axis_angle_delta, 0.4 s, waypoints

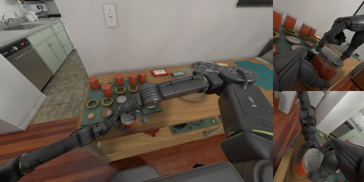R 369 -15 863, 0 0 -100, 42 91 0, 43, tips 13 1 104, 13 77 106, 5 37 56, -8 34 50, -18 34 45. L 368 -12 808, -24 -92 -29, -97 26 0, 64, tips 13 -3 105, 18 -78 106, 3 -79 105, -11 -78 102, -23 -76 91. Base. Head -11 45. Camera 133 -15 1280, 69 -14 -71, -19 -98 0

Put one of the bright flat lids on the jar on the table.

right position: -0.1 0.0 -0.1; rotation: -0.95 -0.25 -0.18 0.4; gripper: 5.2; thumb: 0.0 -0.8 0.0; index: 0.0 0.8 0.0; middle: 0.0 0.0 0.1; ring: 0.0 0.0 0.1; little: 0.0 0.0 0.1
left position: -0.1 0.0 0.0; rotation: -0.16 0.86 -0.49 0.1; gripper: 4.9; thumb: 0.0 -3.5 -0.6; index: -0.1 1.8 0.0; middle: 0.0 1.1 -0.1; ring: 0.0 0.6 0.0; little: 0.0 0.0 0.0
base: 0.0 0.0 0.0
